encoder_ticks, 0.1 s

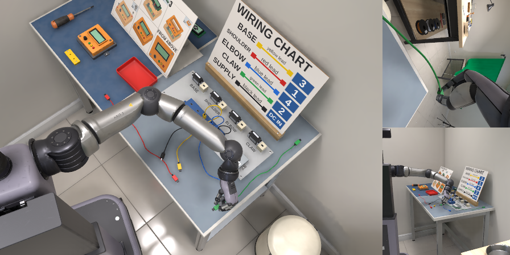R joints 71 65 -66 80 -131 63 -153, -187 -528 95, -9 57 -82, -99 -15 1, 3, tips 13 29 104, 14 51 105, 5 37 55, -8 35 48. Torso joints 809. Base. Camera -395 -319 1286, 38 -18 -91, -38 -93 2
2853,2792,1300,2964,553,2761,308,3,13,29,104,14,51,105,5,37,55,-8,35,48,809,0,0,2048

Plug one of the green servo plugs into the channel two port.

2896,2799,1159,3121,654,2824,241,0,14,36,102,14,45,103,5,38,54,-8,36,48,809,0,0,2048
